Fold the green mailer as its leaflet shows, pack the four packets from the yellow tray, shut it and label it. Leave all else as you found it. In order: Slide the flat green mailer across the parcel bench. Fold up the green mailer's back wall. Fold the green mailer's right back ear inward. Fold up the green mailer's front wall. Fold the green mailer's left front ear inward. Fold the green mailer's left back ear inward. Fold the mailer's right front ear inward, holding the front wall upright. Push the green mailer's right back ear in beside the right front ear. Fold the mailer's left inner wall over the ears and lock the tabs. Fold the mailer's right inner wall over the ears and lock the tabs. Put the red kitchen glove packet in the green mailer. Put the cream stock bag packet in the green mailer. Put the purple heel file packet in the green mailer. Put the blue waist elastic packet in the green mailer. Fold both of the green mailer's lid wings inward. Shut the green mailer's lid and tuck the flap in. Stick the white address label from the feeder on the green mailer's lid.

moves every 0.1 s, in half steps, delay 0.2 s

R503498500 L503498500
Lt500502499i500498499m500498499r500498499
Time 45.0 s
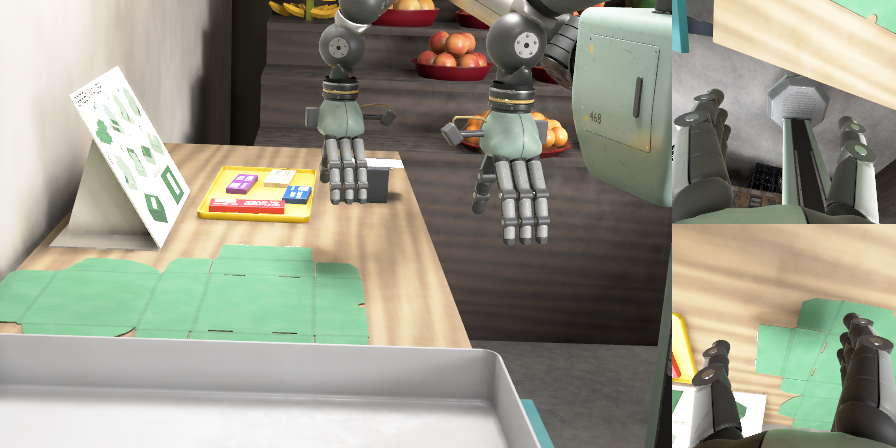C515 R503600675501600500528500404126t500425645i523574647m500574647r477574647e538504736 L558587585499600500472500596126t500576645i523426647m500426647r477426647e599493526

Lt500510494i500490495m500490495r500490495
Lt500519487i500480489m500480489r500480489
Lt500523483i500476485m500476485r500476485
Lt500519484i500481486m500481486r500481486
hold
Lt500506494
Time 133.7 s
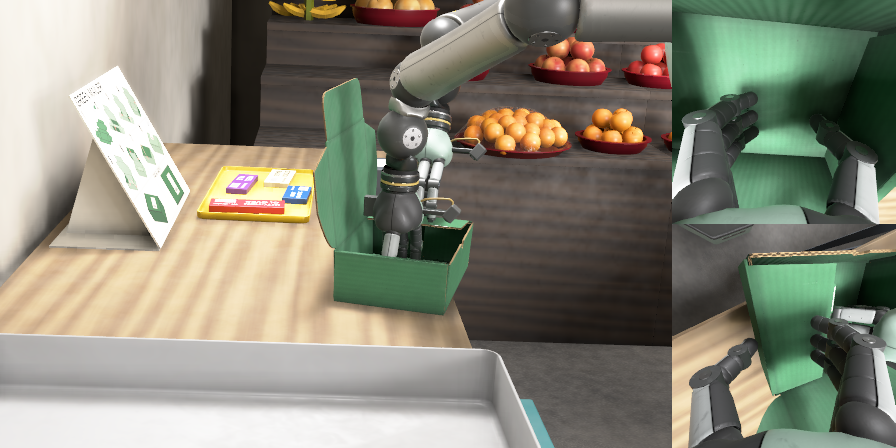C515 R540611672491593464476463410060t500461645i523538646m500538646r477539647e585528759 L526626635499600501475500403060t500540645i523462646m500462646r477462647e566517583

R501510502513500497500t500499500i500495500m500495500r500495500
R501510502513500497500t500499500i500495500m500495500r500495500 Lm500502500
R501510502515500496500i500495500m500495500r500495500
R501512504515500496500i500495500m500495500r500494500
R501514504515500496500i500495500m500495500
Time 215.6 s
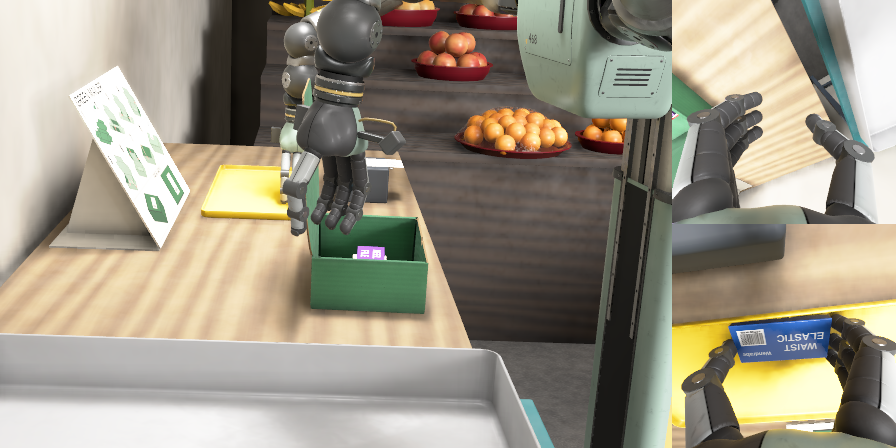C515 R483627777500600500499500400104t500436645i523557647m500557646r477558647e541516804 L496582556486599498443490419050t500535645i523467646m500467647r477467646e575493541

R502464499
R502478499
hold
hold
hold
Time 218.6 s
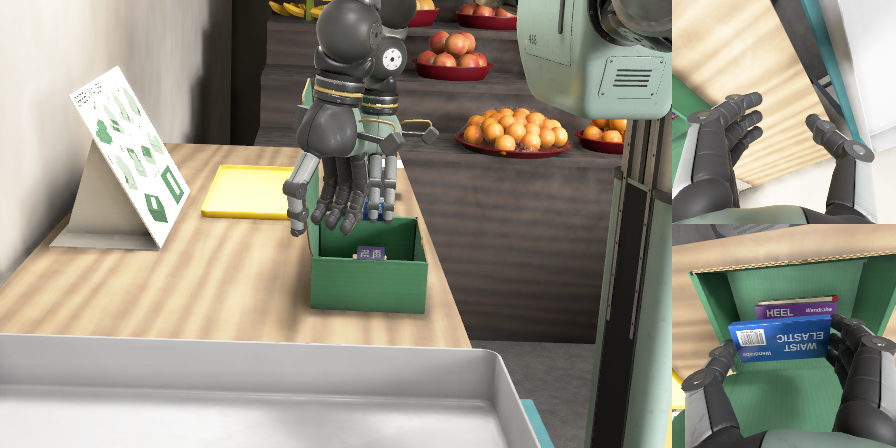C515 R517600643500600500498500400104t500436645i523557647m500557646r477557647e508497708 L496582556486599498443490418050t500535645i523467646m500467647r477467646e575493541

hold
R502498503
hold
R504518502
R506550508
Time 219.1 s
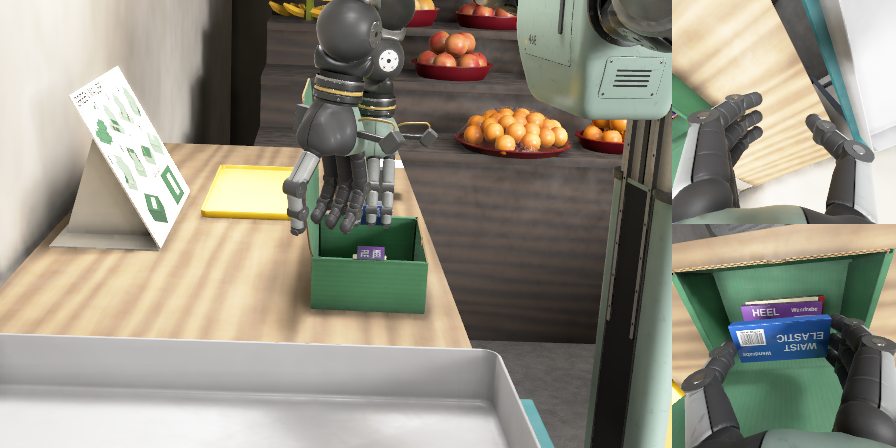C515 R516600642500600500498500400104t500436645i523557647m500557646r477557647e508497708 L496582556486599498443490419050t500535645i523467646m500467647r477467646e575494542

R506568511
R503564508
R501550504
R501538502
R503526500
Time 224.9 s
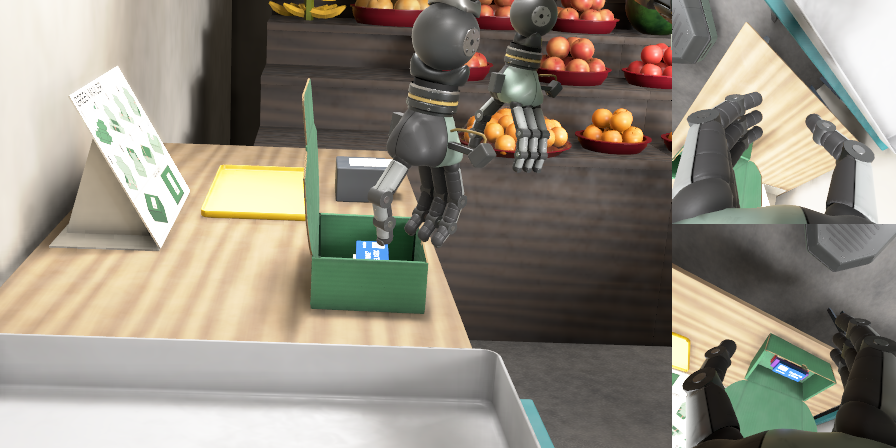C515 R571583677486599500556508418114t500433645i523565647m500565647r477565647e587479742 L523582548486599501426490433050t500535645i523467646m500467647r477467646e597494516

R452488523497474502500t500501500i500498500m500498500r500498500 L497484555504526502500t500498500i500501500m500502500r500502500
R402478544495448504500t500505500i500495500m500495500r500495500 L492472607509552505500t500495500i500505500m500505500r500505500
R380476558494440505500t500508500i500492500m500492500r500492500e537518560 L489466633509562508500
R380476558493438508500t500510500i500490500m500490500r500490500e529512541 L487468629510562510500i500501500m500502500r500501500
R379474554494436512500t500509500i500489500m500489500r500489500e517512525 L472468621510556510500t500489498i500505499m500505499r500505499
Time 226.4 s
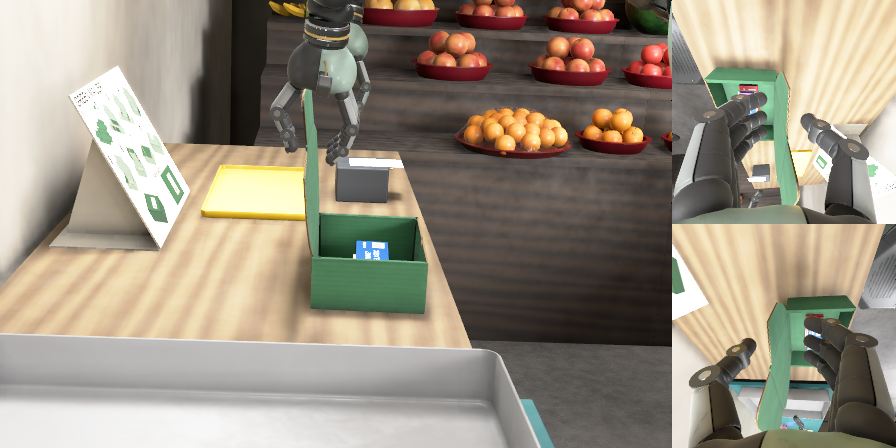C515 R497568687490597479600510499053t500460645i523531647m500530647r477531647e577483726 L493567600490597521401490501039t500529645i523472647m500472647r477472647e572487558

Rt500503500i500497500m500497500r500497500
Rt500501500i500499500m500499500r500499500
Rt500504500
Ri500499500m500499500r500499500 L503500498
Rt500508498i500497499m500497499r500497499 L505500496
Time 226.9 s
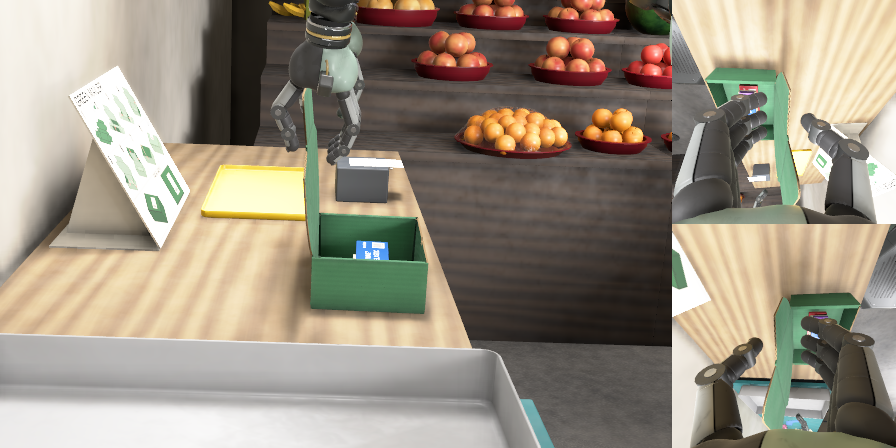C515 R497568687489597479599510498044t500466645i523528647m500527647r477528647e577483726 L493567600490597521401490502039t500529645i523472647m500472647r477472647e572487558

Rt500502500i500501500m500501500r500501500
Rt500501500i500501500r500501500 L504498499
hold
hold
R501524494500502500500t500503500i500497500m500497500r500497500 L504524505500498500500t500497500i500504500m500503500r500503500
R500550490500504500500t500506500i500495500m500493500r500495500 L503550510t500495500i500505500m500505500r500505500
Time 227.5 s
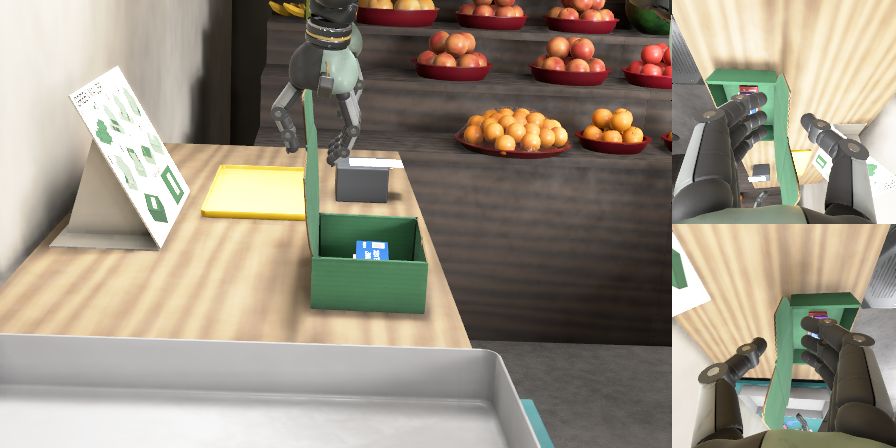C515 R497568687489597479599511498040t500470645i523527646m500528646r477528646e577483726 L493567600490597521401490501039t500529645i523472647m500472647r477472647e572487558

R497562487500504500500t500505500m500495500 L503562513500498500500t500495500i500505500m500505500r500505500
R496556488500504500500t500505500i500495500m500495500r500495500 L501556512500496500500t500495500i500506500m500505500r500505500
R499536493t500505500i500495500m500495500r500495500 L505536506t500495500i500505500m500505500r500505500
Rt500505500 Lt500499500i500501500m500501500r500501500
Ri500499500m500499500r500499500 Lt500493498i500504499m500503499r500503499
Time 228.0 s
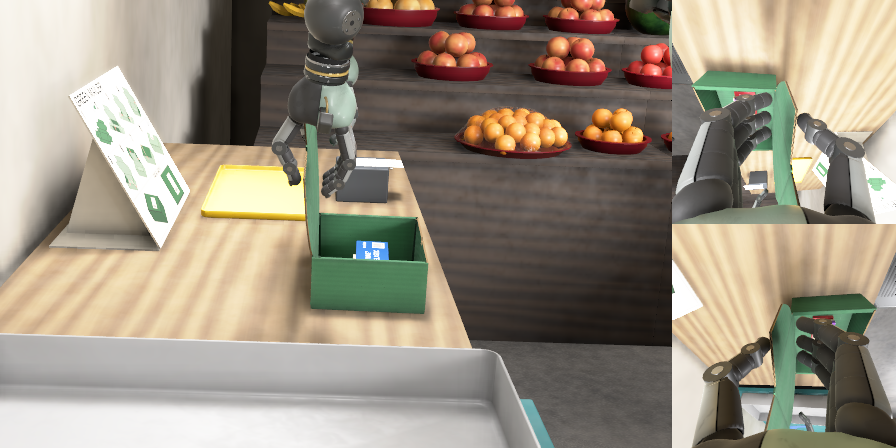C515 R495582684489597480599510495026t500477645i523521646m500521647r477521646e574491725 L493580602490597521400490499026t500523645i523480647m500479647r477479647e569494557

R506496501t500501500i500499500m500499500r500499500 Lt500498500i500502500m500501500r500501500
Rt500502500m500499500r500499500 Lt500497499i500502499m500502500r500502500
Rt500505498i500497499m500497499r500497499 Lt500492497i500505499m500505499r500505499
Rt500501500i500499500m500499500r500499500 Lt500498500i500503500m500502500r500502500
Rt500503500i500496500m500496500r500496500 L503498500t500498501i500503500m500504500r500504500
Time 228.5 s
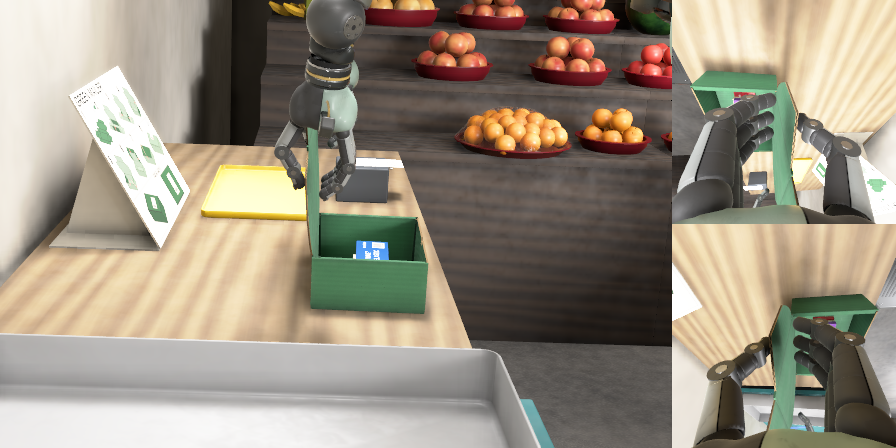C515 R495581684489597480599510495018t500482644i523518646m500517646r477518646e574491725 L493580602490597521401490499016t500517643i523484646m500483646r477483646e569494557

Rt500503501 Lt500499502i500503501m500503501r500503501
Ri500496500m500496500r500496500 Lt500498501i500504500m500504500r500504500
Rt500504500i500496500m500496500r500496500 Lt500496500i500504500m500504500r500504500
Rt500499500i500496500m500496500r500496500 Lt500495500i500505500m500505500r500505500
Rt500499500i500496500m500496500r500496500 Lt500495500i500504500m500504500r500504500
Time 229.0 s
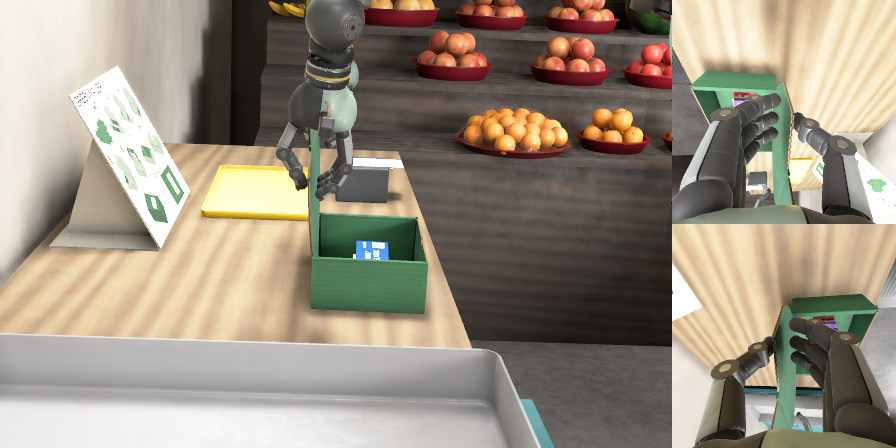C515 R496581684489597480599510495011t500485645i523514646m500513646r477514646e574491725 L493580602490597521401490499010t500515645i523488646m500487646r477487646e569494557

Ri500496500m500495500r500496500 Lt500495500i500505500m500505500r500505500
Ri500496500r500496500 Lt500501500i500505500m500505500r500505500
Ri500496500m500495500r500496500 Li500500499m500505500r500505500
Ri500496500m500496500r500496500 Lt500496498i500501499m500501499r500501499
Rt500502500i500501500m500499500r500500499 Lt500490497i500503499m500501499
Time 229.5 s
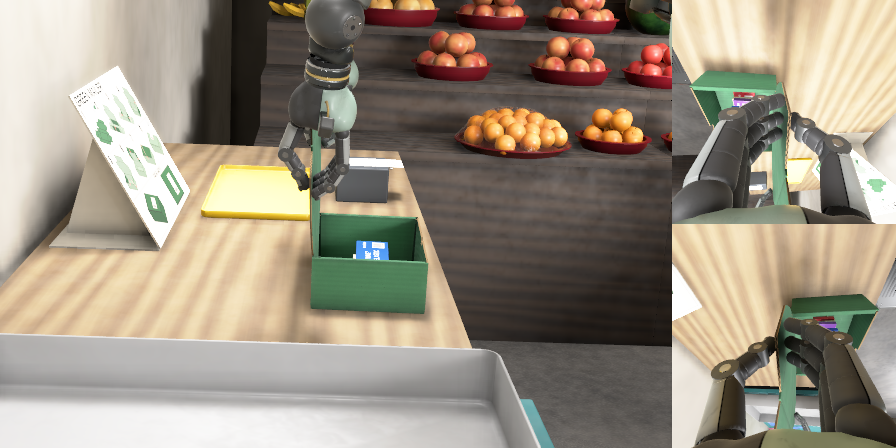C515 R496581684489597480599510495005t500484645i523507646m500506647r477507646e574491725 L493580602490597521401490499002t500513645i523493646m500494647r477494647e569494557

Rt500506498i500499499m500499499r500498499 Lt500486495i500505498m500502498r500502498
Rt500503500i500497500m500499500r500498500 Lt500489495m500504498
Rt500504500m500500501r500498501 Li500506498m500505498r500505499
Rt500502499i500501500m500498499r500501500 Li500507497r500505498
Rt500506498i500500499m500496498r500499499
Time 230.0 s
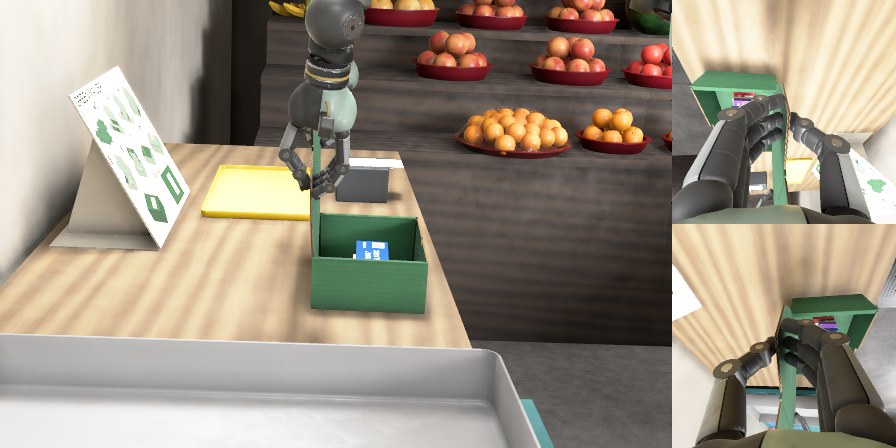C515 R496581684489597480599510495002t500487645i523505647m500506647r477506647e574491725 L493580602490597521401490499000t500510644i523493646m500493646r477493646e569494557

Rt500509496i500497498m500494497r500496498 Lt500490496r500504498
Rr500496498
Rt500509496i500496498m500494497r500495498
hold
hold
Rm500494498
hold
hold
L504496502
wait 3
R514498499498520501500 L515498503501480502500
R525498496497540500500 L526498505503460500500e509502470
R533498494497550500500 L532498505503452500500e511502469
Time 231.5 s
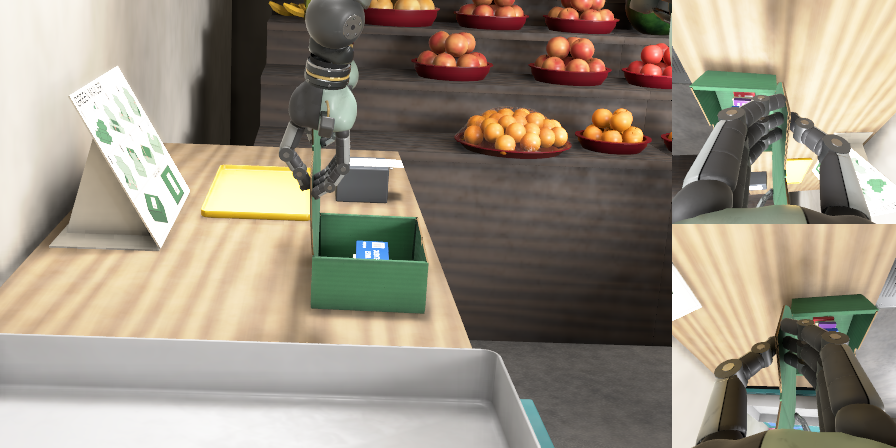C515 R496582684489597480599510494000t500488644i523505645m500505646r477505646e575491727 L493580602489597521401490497000t500510645i523493646m500493646r477493646e570494555

R532500493497550500500e508504524 L532498508503450500500
R528502491497550500500i500499500e506506518 L530500509503450500500
R527502489496548498500e504510515 L529502511504450499500i500503498m500504498r500507497
R527504486494550499500e502508509 L527502515504450499500
R527504486496550501500e499510506 L527504515504450499500
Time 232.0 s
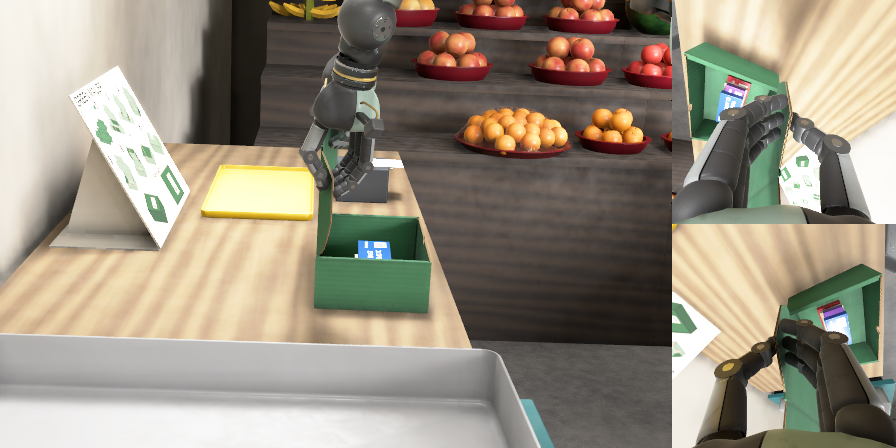C515 R503582683480597485584509447000t500488644i523504645m500504646r477506646e578492735 L501580604480597516414491450000t500510645i523496645m500493646r477491647e573495547

R526506485496548501500e497512502 L526504517503450500500
R523506484494548502500e495510497 L524506517504450502500
R522508483495550504500 L522506518505450503500
R522508483494548505500 L522506518505450503500
R521508481494548505500r500494497 L518508519506450505500
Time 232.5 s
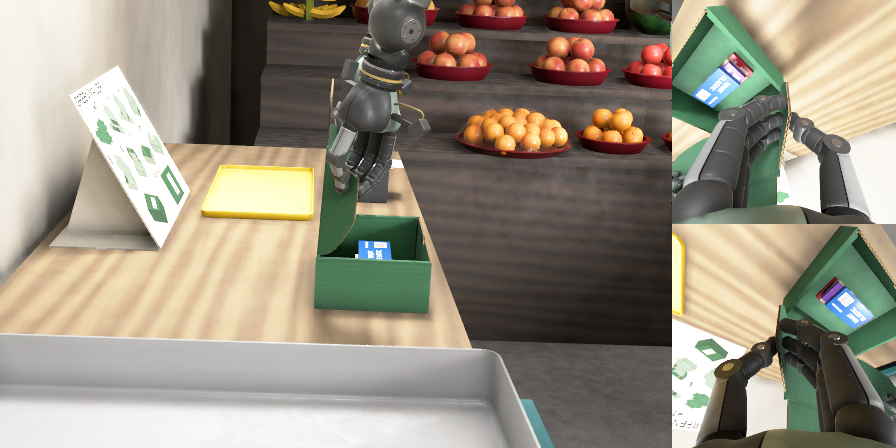C515 R508582679473596490556507417000t500488644i523504645m500504646r477505646e578493737 L507581607473596510441492419000t500510645i523495645m500493646r477492646e573497545

R516510482491548505500 L516508520508450507500
R515510481491548505500 L516508520509452505500
R516510482492548506500 L515510519509452505500
R519514482491544512500 L518512519509454511500e491508517
R523520484489538519500 L521518517509460518500e495494514
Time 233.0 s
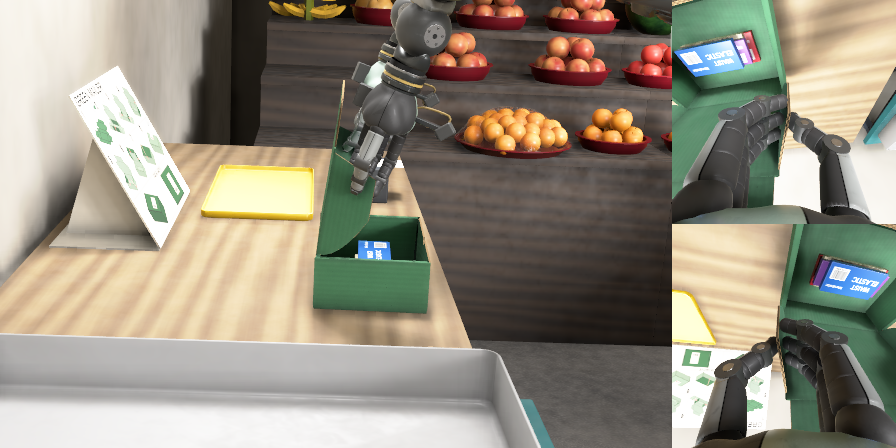C515 R513584674464593499510502401000t500488644i523504645m500504646r477506646e576496734 L511582612465594503487498401000t500510645i523495645m500493646r477492646e571500548

R532528493492522529500 L530526509507476528500e500496503
R537538499498508537500 L538534503501492537500e501510494
R537542502502500539500 L537540499498500540500e498524494
R532544503502496539500 L533542497498504540500e492532503
R526544505501496537500 L529542498498504537500e491540507
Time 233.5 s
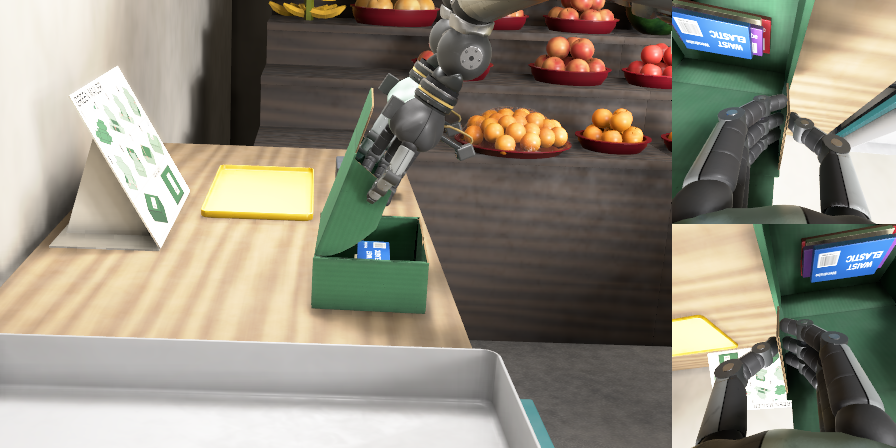C515 R520589672443582502493497400000t500488644i523504645m500504646r477506645e576501736 L518587614443582499505502400000t500509645i523494645m500493646r477492646e571501548

R526544505503498536500 L529542498498502537500e487558515
R525544503503498536500 L526542497498500537500e485568527
R521542501501498534500 L523538497499500534500
R514526502500500523500 L516524500499502521500
hold
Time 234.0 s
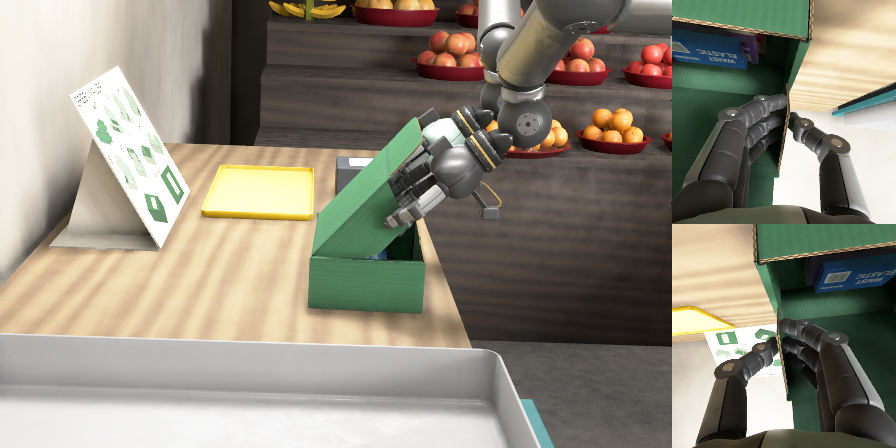C515 R526599672419558501497497400000t500488644i523504646m500505646r477506645e573513733 L524597614419559500502503400000t500509645i523494645m500493646r477492646e568515553

Rt500508497i500499500m500493497
L504500499500498500500
R503502500
hold
L503498500500500500500
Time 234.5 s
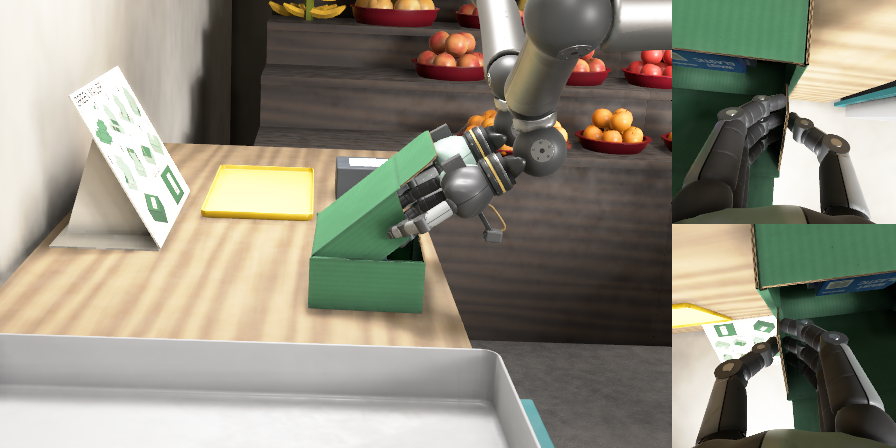C515 R527601672415552501497497400000t500488644i523505646m500505646r477506645e573516732 L525600614415553500501503400000t500509644i523494645m500493646r477492646e567518555

Le510526474
Re497492492 L504498502e522562450
Le529572447
Le532562450
Le531550455
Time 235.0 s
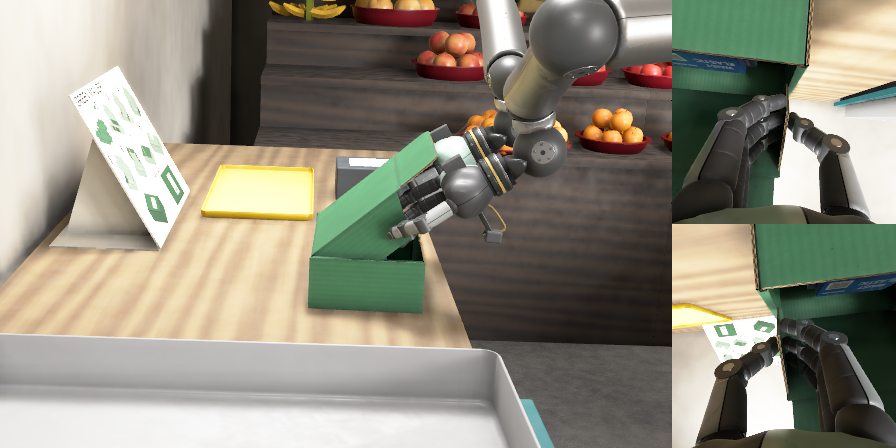C515 R527601672415552501497497400000t500488644i523504646m500505646r477506645e573516732 L525600614415553500501503400000t500509645i523494645m500493646r477492646e571529547

L504498502e529540459
Le527530463
Le525520468
Le522512470
Le519508475
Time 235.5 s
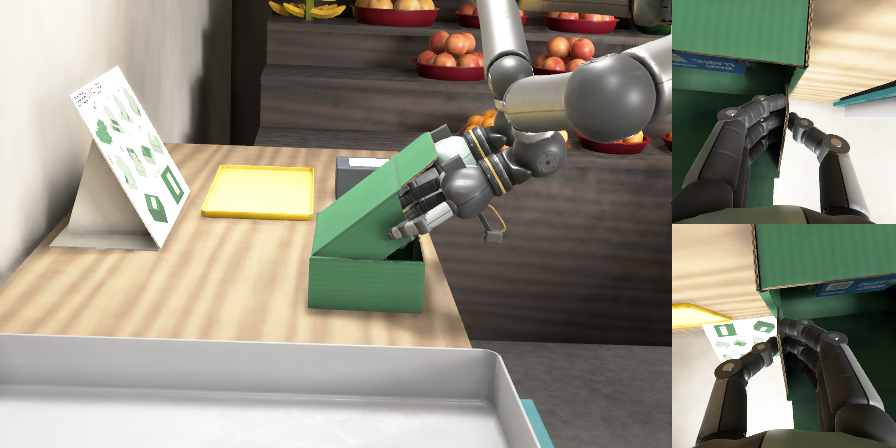C515 R527601672415553501497497400000t500488644i523505646m500505646r477506645e572516732 L525600614415553500502502400000t500509645i523494645m500493646r477492646e580541536

Le517506476
Le515504481
Le514504482
Le512504486
Le510504487
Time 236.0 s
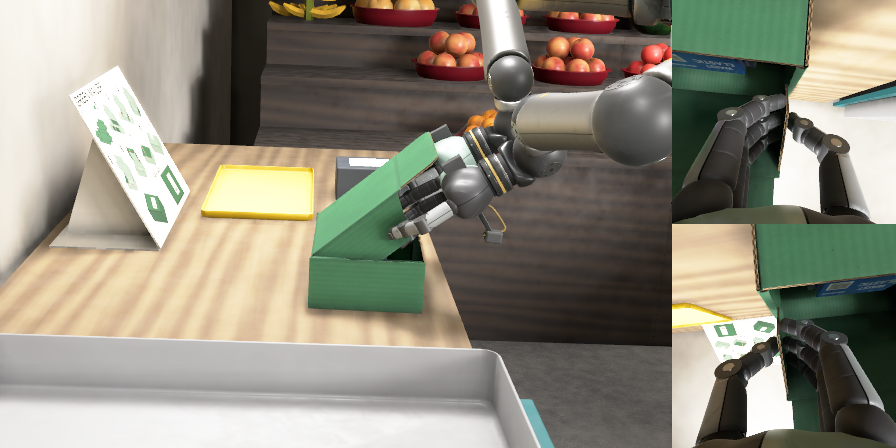C515 R527601672415553501497497400000t500488644i523505646m500505646r477506645e572516732 L525600614415553500502502400000t500509645i523494645m500492646r477492646e586544530

Le508504491
Le507506492
Le508508494
Le508510497
Le507512499
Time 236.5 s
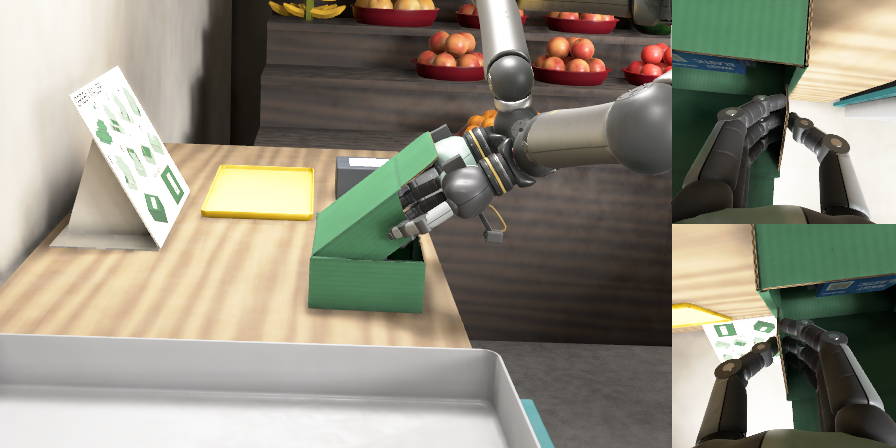C515 R527601672415552501497497400000t500488644i523505646m500505646r477506645e572516732 L525600614415553500502502400000t500509645i523494645m500492646r477492646e588546528

L501498502e507516502
Le504520505
Lt500493497i500503499m500503499r500505498e503518508
L502498499498504501500t500498499i500501500m500501500r500502500e503514500
L502498496496506501500t500501500i500499500m500499500r500499500e503506495
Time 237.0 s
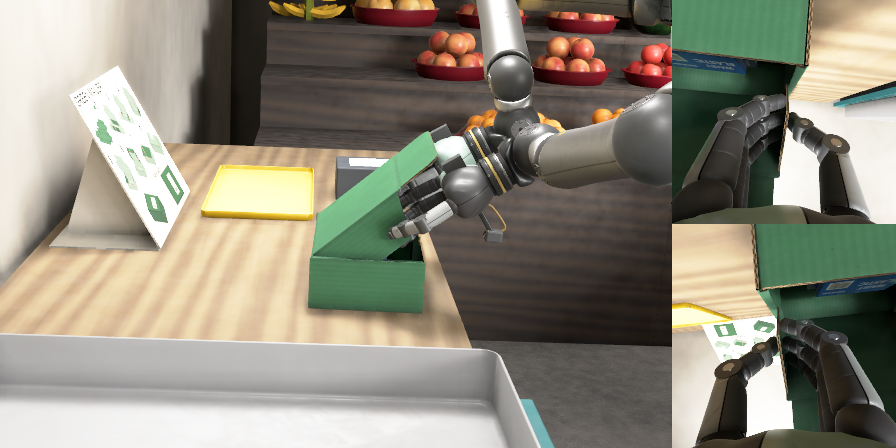C515 R527601672415553501497497400000t500488644i523505646m500505646r477506645e572516732 L525600614416553500502502400000t500509645i523494645m500492646r477492646e590549528

L503498495
L505496494498500501500t500501500r500499500
L525484493t500501500i500500499m500500499
L548468493t500503500i500499499m500498499r500498499
R504500502 L561462493t500507500i500495499m500495499r500494499e479432493
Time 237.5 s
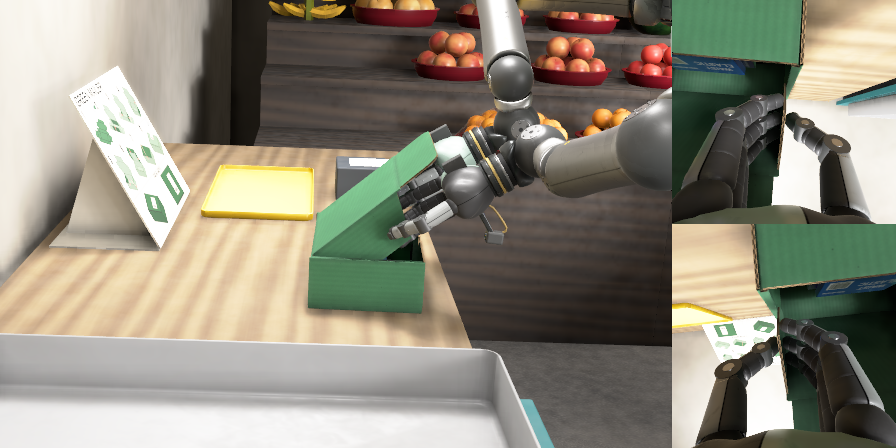C515 R527601672415552501497497400000t500488644i523505646m500505646r477506645e572516732 L527598612415553501499500400004t500510645i523489647m500489647r477488647e589545527

L557464486500500500500t500510500i500491499m500491499r500491499e490436487
L537480450507504499500t500512500i500488499m500488499r500488499e530440451
Rt500508497m500492496 L516494414517508499500t500513500i500487498m500488498r500487498
Rt500507497m500490495r500491497 L506502391523508500500t500513500i500489497m500490497r500490497e637476386
Rt500506497i500493497m500490496r500491497 L504504388522508498500t500513500i500495497m500497497r500497497e666494388
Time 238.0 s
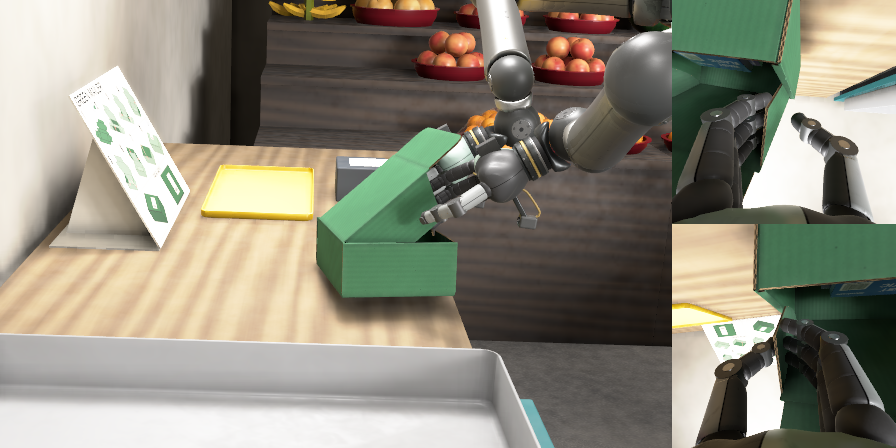C515 R527601671415552500498496400000t500490644i523506647m500507647r477508646e572516731 L537592607415553506495504400035t500521645i523469647m500468648r477467648e591527518

L500498406513510495500t500513500i500501498m500504497r500506497
L495488425506512488500t500513500i500506499m500510498r500513499
R502500506500500500500 L503500513498498501500t500513500i500508500m500513500r500516501
R499502508 L511506527501492507500t500513500i500509501m500514501
Lt500513500i500504502m500509502r500513503
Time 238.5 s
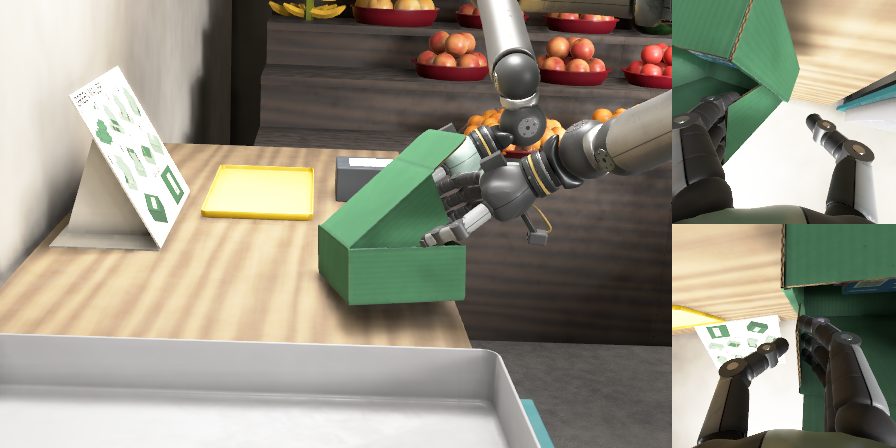C515 R529599667415552497500494400013t500497641i523526651m500527652r477528651e572516731 L535591591418554519487514402081t500539645i523443644m500441643r477437642e609525505

R497498510t500502499i500492497m500488496r500488496 Lt500513500i500497502m500502502r500505503
Lt500512500i500494502m500499502r500502503
Rt500504498 Lt500512500i500490501m500495502r500500503
Lt500512500i500488501m500492502r500499504
Lt500511499i500490500m500490501r500498503
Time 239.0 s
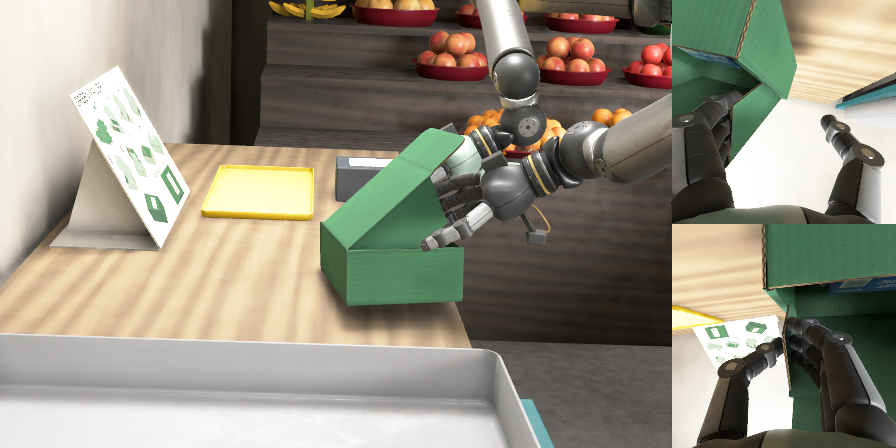C515 R529600666415553496501494400000t500494641i523511648m500512649r477514648e572516730 L536593595417553516489513402097t500557645i523443646m500442646r477439645e608527506

Li500495500m500492500r500498502
Rr500490497 Lt500504500i500499500r500500502
Ri500494498 Lm500500499
R504500502 L502502499500500500500m500502500r500502501
R508500497500502500500 L498506497496496501500r500501499
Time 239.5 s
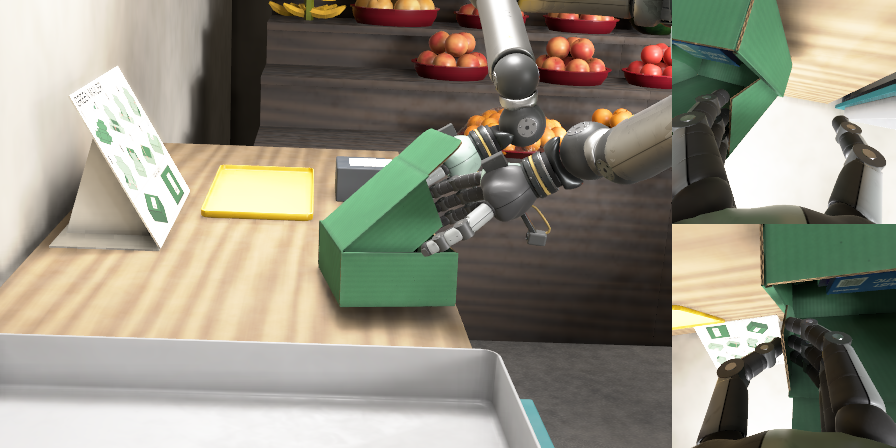C515 R528600668415552497500495400000t500493642i523508647m500510648r477512648e572516731 L536593594416552517489514402121t500569645i523432647m500430647r477431648e609527506

R512502493502504499500 L497510492493494501500
R513502490 L497512492493496501500
R522508470499500498500t500507497i500497499m500493497e477500432 L498512491493496501500r500499499
R525508473e462402357 L498510491494494499500
R510498497504504502500e473372341 L497510490496494501500
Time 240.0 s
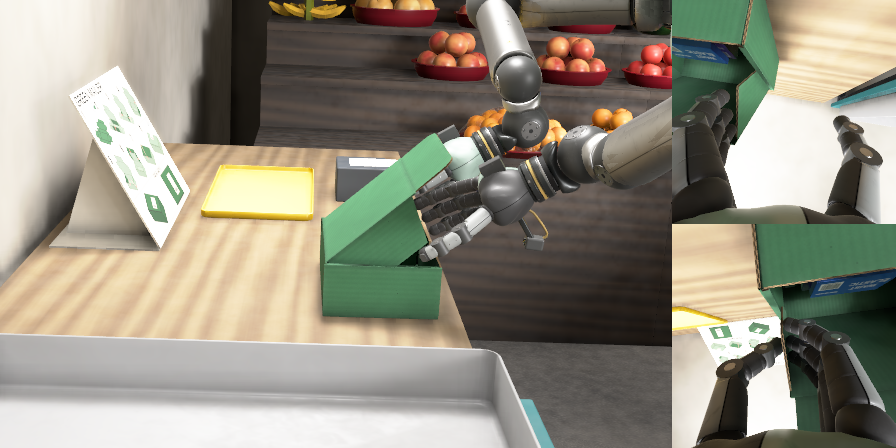C515 R531601665416554498499495400000t500492642i523508647m500508648r477509648e571524725 L535595592416553511493509401120t500569645i523432647m500432647r477432647e606528507

R502494509507506502500t500508496i500495498r500497499e494412378 L497510487494494502500e493520508
R507496502e502454415 L498510491491494502500e495522509
R512502499502504499500e505472428 L496512495490494500500e490514510
R510500497502504499500i500497499m500494498r500494497e505482448 L498508501
Re503494475 L501502507
